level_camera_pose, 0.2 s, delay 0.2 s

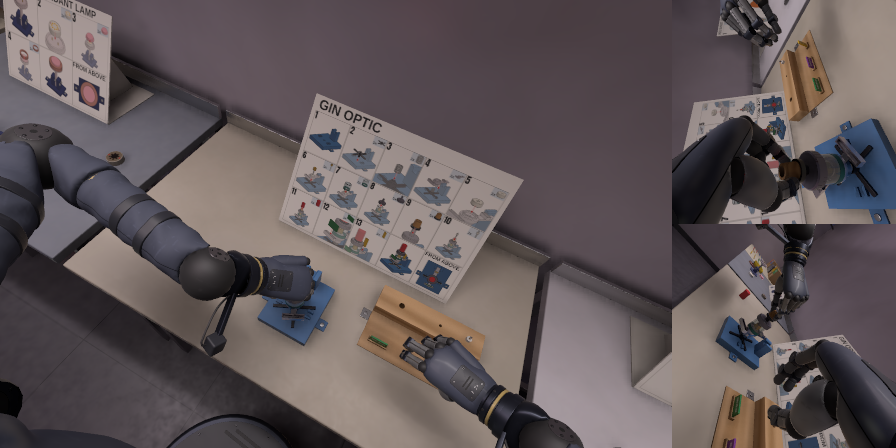R 218 615 145, -14 87 46, -74 -40 53, 24, tips 15 27 124, 24 66 126, 6 66 126, -10 40 66, -21 39 60. L -7 617 282, 9 86 50, -99 3 13, 7, tips 15 -32 124, 15 -62 125, 6 -45 63, -10 -43 56, -22 -42 51. Camera 1647, 10 82 57, 99 -12 0
R555654286486587546426460553024t500500500i500500500m500500500r500500500l500500500 L498654321509586550401503513007t500500500i500500500m500500500r500500500l500500500

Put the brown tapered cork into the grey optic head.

R555654286486587546426460553023i500499500m499500500l500500499 L498656320509586550401503513000t502481493i503519493l501501500
